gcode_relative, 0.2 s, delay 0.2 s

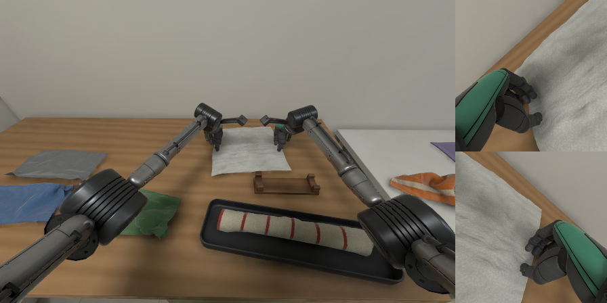R 701 -203 876, 2 -1 -100, 100 -2 2, 23, tips 15 27 125, 21 65 125, 4 65 125, -13 66 122, -28 67 109. L 704 40 875, 1 1 -100, -100 2 -1, 26, tips 15 -26 125, 21 -68 126, 4 -66 126, -13 -65 122, -28 -67 110. Base. Head 0 35. Camera 128 0 1337, 76 0 -65, 0 -100 0

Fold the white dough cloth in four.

T1 G91 G1 X0.2 Y0.0 Z3.0 A0.0 B0.5 C0.5 S67.3
T1 M100 (thumb) 0.0 -11.2 -1.1
T1 M100 (index) 0.0 6.1 0.0
T1 M100 (middle) 0.0 5.8 0.0
T1 M100 (ring) 0.0 5.4 0.1
T1 M100 (little) 1.0 4.5 0.1
T2 G91 G1 X-1.0 Y-0.1 Z2.7 A0.0 B0.3 C0.4 S75.7
T2 M100 (thumb) 0.1 10.9 -1.8
T2 M100 (index) 0.0 -10.3 -1.6
T2 M100 (middle) 0.0 -11.1 -1.7
T2 M100 (ring) 0.0 -6.7 0.1
T2 M100 (little) -0.1 -6.5 -0.9
